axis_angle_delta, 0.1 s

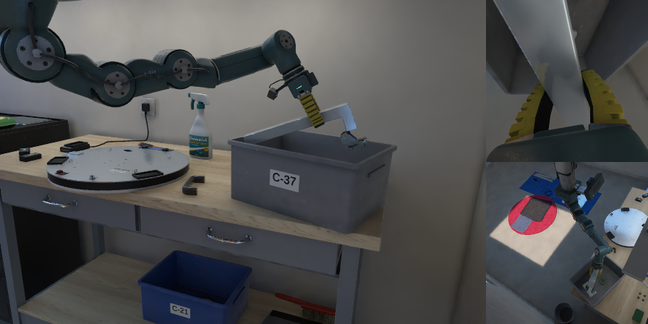R 487 -474 242, 8 -52 -85, 99 16 0, 43. Base. Camera -540 -649 398, 90 35 -26, 37 -93 3

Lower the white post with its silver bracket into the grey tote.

position: 0.1 0.0 -4.4; rotation: -0.96 -0.15 0.25 0.2; gripper: 3.3
base: 0.0 0.0 0.0
